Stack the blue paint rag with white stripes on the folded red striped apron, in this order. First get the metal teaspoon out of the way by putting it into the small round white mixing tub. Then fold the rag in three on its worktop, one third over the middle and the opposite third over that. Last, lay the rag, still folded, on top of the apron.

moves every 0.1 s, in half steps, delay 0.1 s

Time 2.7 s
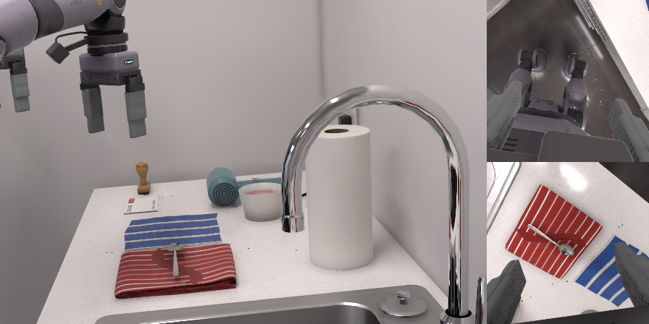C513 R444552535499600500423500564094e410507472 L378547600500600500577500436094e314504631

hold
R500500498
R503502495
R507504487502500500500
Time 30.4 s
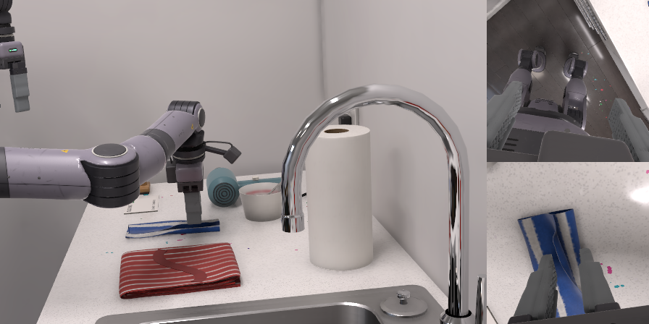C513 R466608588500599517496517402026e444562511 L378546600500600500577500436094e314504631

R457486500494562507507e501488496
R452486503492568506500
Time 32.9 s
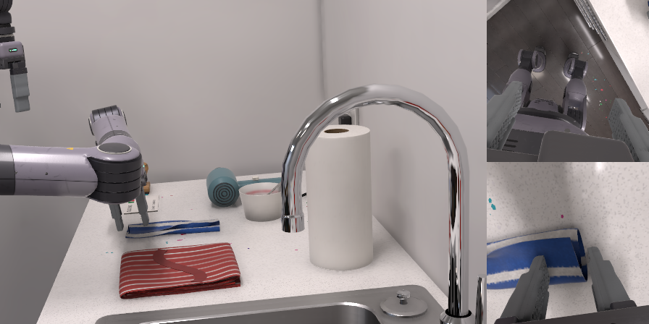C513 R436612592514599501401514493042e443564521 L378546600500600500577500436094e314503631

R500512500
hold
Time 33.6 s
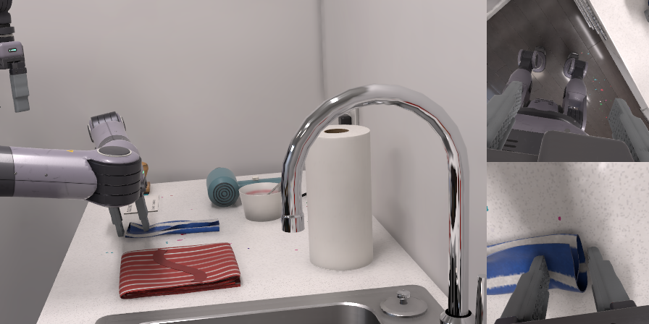C513 R436614593514599501401514493042e443565521 L378546600500600500577500436094e314503631

hold
hold
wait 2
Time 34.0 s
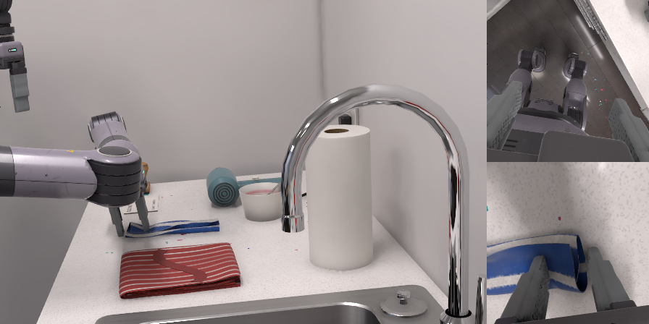C513 R436614593514599501401514493042e443565521 L378546600500600500577500436094e314503631

R500508500500500500460
hold
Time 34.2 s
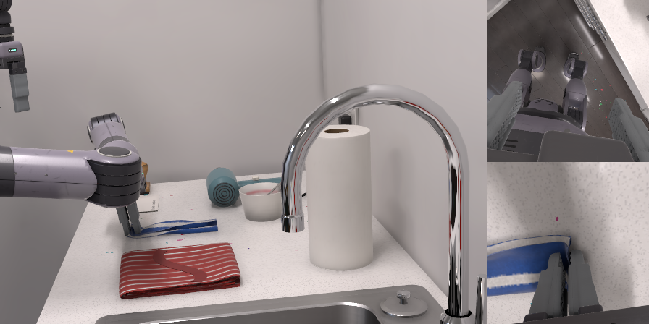C513 R436615593514599501401514493003e443566521 L377546600500600500577500436094e314503631

hold
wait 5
R505490497
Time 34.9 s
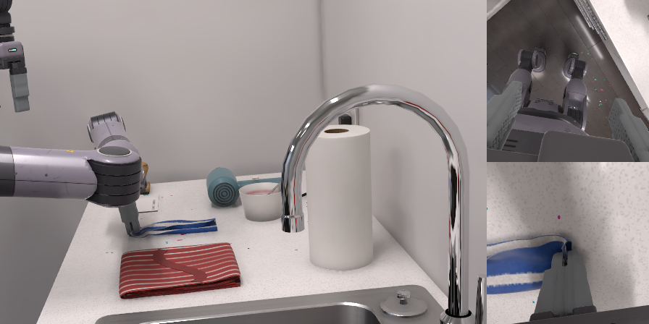C513 R436614593514599502401515493003e443566521 L378546600500600500577500436094e314503631

R511470497
R519446496500500502500
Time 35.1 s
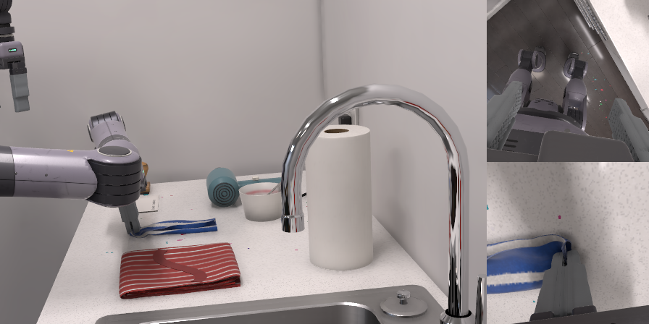C513 R436613593514599501401514493002e443564521 L378547600500600500577500436094e314503631

R524426494500498502500
R526424486501492502500
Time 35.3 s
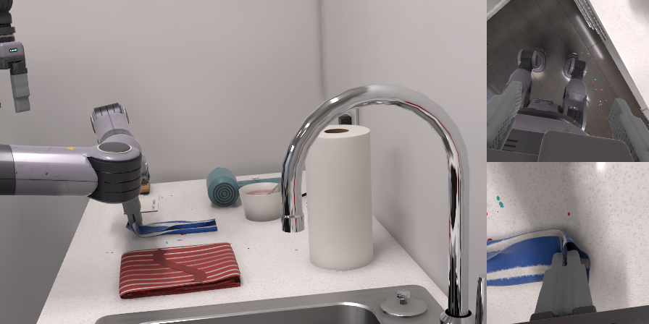C513 R439606592513599501401513493002e443561521 L378547600500600500577500436094e314503631

R528434476502484500500
R527446472505466497500e504472460 Le500502500
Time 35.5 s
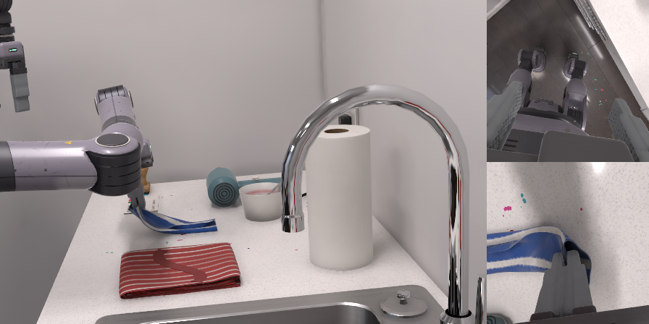C513 R442598590512599502401512489002e444558518 L378546600500600500577500436094e314503631

R524458469506452493500
R523464464506448491500
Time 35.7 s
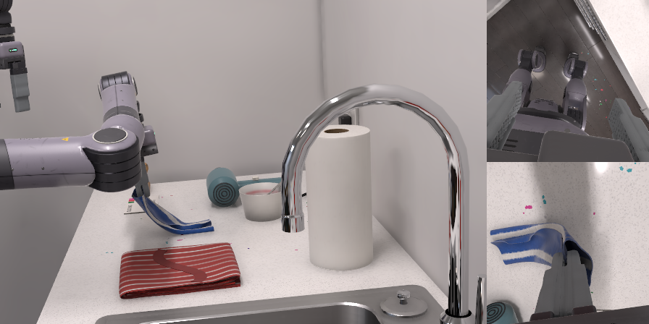C513 R444593588513599505403514479002e444557515 L378547600500600500577500436094e314503631

R522466460508446492500
R523468456508444494500
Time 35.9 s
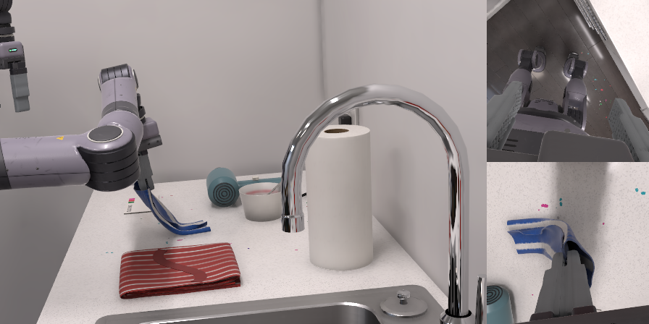C513 R447588583514598512412518456002e444555505 L378546600500600500577500436094e314504631

R523470454508446494500
R523470454508446494500
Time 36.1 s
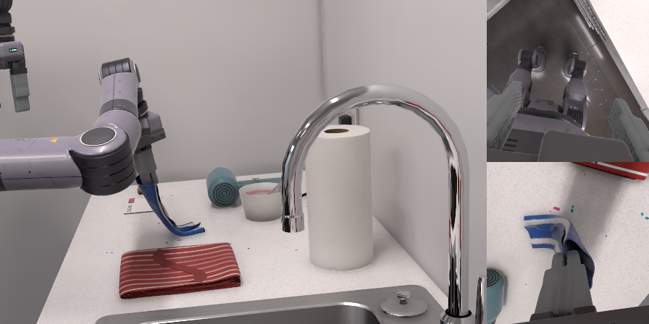C513 R449585579514598516420521443002e443555501 L378546600500600500577500436094e314504631

R523470454506446491500
R523470454506446491500
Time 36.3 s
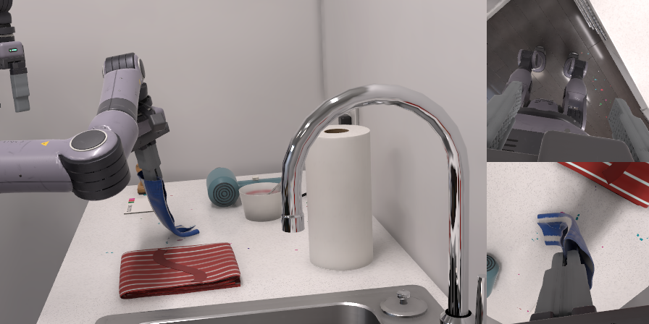C513 R453581573511597523438525426002e441554491 L378546600500600500577500436094e314504631

R521468454508444494500
R521468454508444494500
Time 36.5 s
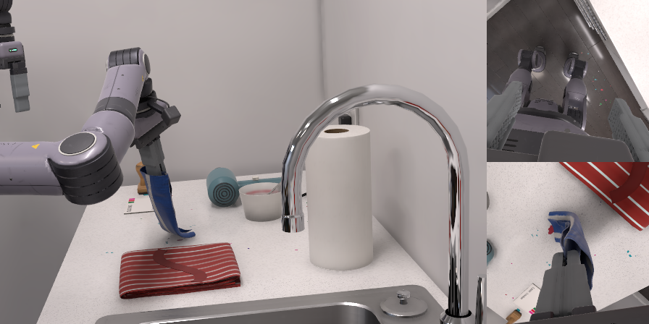C513 R455578568509596528455529416002e439553485 L378546600500600500577500436094e314504631

R521470454508446492500
R521472456506448491500
